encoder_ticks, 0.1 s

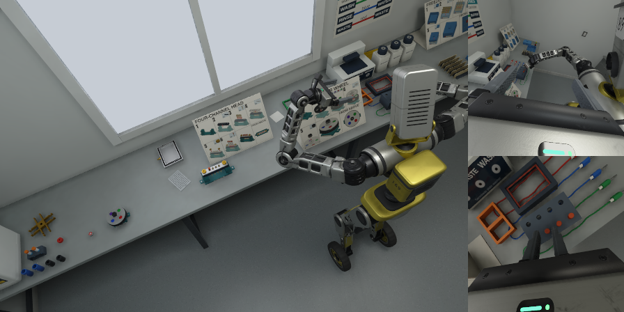R joints 53 79 -68 108 -130 63 67, 465 -441 129, 46 -24 -86, -47 -88 0, 23. L joints 71 38 -15 109 -56 82 -11, 346 97 560, -5 -97 -25, -100 5 3, 110. Torso joints 457. Base. Camera -419 789 1629, 54 -11 -83, -41 -90 -15
2647,2945,1274,3278,566,2765,2811,23,2860,2479,1875,3283,1410,2977,1920,110,457,0,0,2048

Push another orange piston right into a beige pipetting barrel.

2629,2924,1266,3245,546,2738,2813,23,2860,2479,1875,3282,1410,2977,1920,110,457,0,0,2048
